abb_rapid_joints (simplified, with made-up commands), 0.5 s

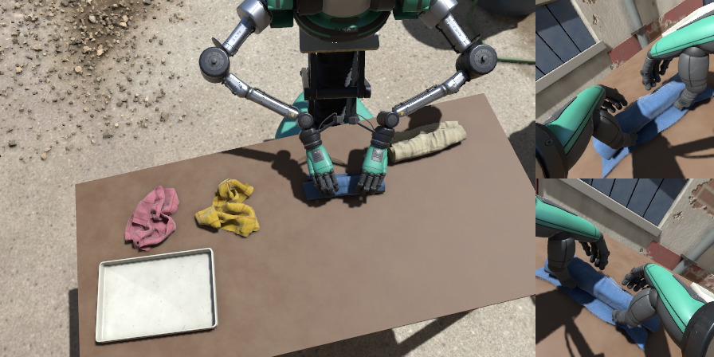R joints 84 46 -103 110 8 -43 98, 562 -51 837, 31 28 -91, 92 17 36, 54, tips 15 12 124, 21 81 125, 4 81 125, -12 82 122, -28 84 110. L joints 66 44 -82 108 12 -48 79, 565 41 834, 30 -25 -92, -92 17 -34, 58, tips 15 -10 124, 21 -83 125, 4 -83 125, -13 -83 121, -27 -85 110. Torso joints 229. Base. Camera 1152 -166 2154, -42 -7 -91, 0 100 -7
T_ROB_R: MoveAbsJ [83.9,46.0,-102.9,109.6,8.1,-43.2,97.5], v10, fine, tool0;
T_ROB_R: g_MoveTo 54.0;
T_ROB_R: Set_thumb [14.9,12.2,124.5];
T_ROB_R: Set_index [20.7,81.0,125.4];
T_ROB_R: Set_middle [4.0,81.3,125.3];
T_ROB_R: Set_ring [-12.1,82.1,121.5];
T_ROB_R: Set_little [-27.6,83.7,109.6];
T_ROB_L: MoveAbsJ [66.1,43.7,-82.0,108.0,11.8,-47.6,79.5], v10, fine, tool0;
T_ROB_L: g_MoveTo 58.0;
T_ROB_L: Set_thumb [14.6,-10.2,124.2];
T_ROB_L: Set_index [21.1,-83.1,125.1];
T_ROB_L: Set_middle [4.4,-83.2,125.3];
T_ROB_L: Set_ring [-12.7,-83.0,121.3];
T_ROB_L: Set_little [-27.0,-85.3,109.7];
Set_torso [228.8];
Set_base [0.0,0.0,0.0];

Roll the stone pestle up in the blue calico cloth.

T_ROB_R: MoveAbsJ [96.0,40.1,-109.0,99.0,52.4,-38.5,75.7], v100, fine, tool0;
T_ROB_R: g_MoveTo 54.3;
T_ROB_R: Set_thumb [15.0,11.8,124.3];
T_ROB_R: Set_index [20.6,81.1,125.4];
T_ROB_R: Set_middle [4.0,81.2,124.9];
T_ROB_R: Set_ring [-12.2,82.2,121.5];
T_ROB_R: Set_little [-27.5,83.9,109.6];
T_ROB_L: MoveAbsJ [76.0,38.8,-83.8,96.7,48.1,-51.4,62.2], v100, fine, tool0;
T_ROB_L: g_MoveTo 56.7;
T_ROB_L: Set_thumb [14.6,-10.8,124.5];
T_ROB_L: Set_index [21.1,-83.3,124.8];
T_ROB_L: Set_middle [4.6,-83.8,124.9];
T_ROB_L: Set_ring [-12.1,-82.3,122.0];
T_ROB_L: Set_little [-27.6,-84.7,109.9];
Set_base [0.1,0.0,0.0];
